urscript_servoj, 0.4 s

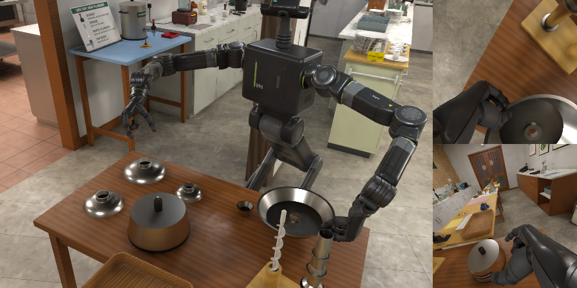R joints 79 45 -73 85 -96 38 -122, 630 -123 274, 7 76 -65, 100 -9 0, 49, tips 15 3 125, 15 91 125, 7 44 74, -10 40 66, -21 39 59. L joints 44 81 -59 78 108 -71 75, 386 484 78, 1 -83 -56, -10 -55 83, 2, tips 16 -39 124, 21 -56 125, 3 -56 125, -12 -50 122, -28 -52 109. Torso joints 291. Base. Camera 1257 768 856, -65 -57 -50, -68 73 5
servoj([1.3739, 0.7875, -1.2686, 1.4803, -1.6805, 0.6561, -2.1213]) # right
rq_move(124) # right
set_thumb([0.015, 0.003, 0.125]) # right
set_index([0.015, 0.091, 0.125]) # right
set_middle([0.007, 0.044, 0.074]) # right
set_ring([-0.010, 0.040, 0.066]) # right
set_little([-0.021, 0.039, 0.059]) # right
servoj([0.7672, 1.4220, -1.0313, 1.3679, 1.8791, -1.2308, 1.3085]) # left
rq_move(249) # left
set_thumb([0.016, -0.039, 0.124]) # left
set_index([0.021, -0.056, 0.125]) # left
set_middle([0.003, -0.056, 0.125]) # left
set_ring([-0.012, -0.050, 0.122]) # left
set_little([-0.028, -0.052, 0.109]) # left
set_torso([0.291])
set_base([0.000, 0.000, 0.0000])

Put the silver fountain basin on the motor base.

servoj([1.3761, 0.7880, -1.2683, 1.4820, -1.6818, 0.6580, -2.1186]) # right
set_thumb([0.015, 0.004, 0.125]) # right
set_middle([0.007, 0.044, 0.075]) # right
set_ring([-0.010, 0.040, 0.067]) # right
set_little([-0.022, 0.039, 0.059]) # right
servoj([0.9661, 1.3100, -1.0706, 1.4759, 1.7676, -1.2834, 1.6741]) # left
rq_move(255) # left
set_thumb([0.018, -0.065, 0.112]) # left
set_index([0.020, -0.041, 0.119]) # left
set_middle([0.004, -0.048, 0.122]) # left
set_torso([0.290])
set_base([0.000, 0.000, 0.0003])
